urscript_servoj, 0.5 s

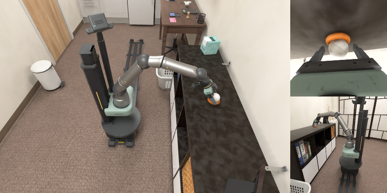R joints 12 29 -8 69 6 43 -4, 729 -205 808, 61 -18 -77, 28 96 0, 94. Torso joints 125. Base. Camera 249 -884 1603, 0 65 -76, 100 0 0
servoj([0.2051, 0.4991, -0.1357, 1.2103, 0.1068, 0.7437, -0.0707])
rq_move(38)
set_torso([0.125])
set_base([0.000, 0.000, 0.0000])

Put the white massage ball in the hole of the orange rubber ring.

servoj([0.1972, 0.4420, -0.1406, 1.2312, 0.0975, 0.7794, -0.0648])
rq_move(24)
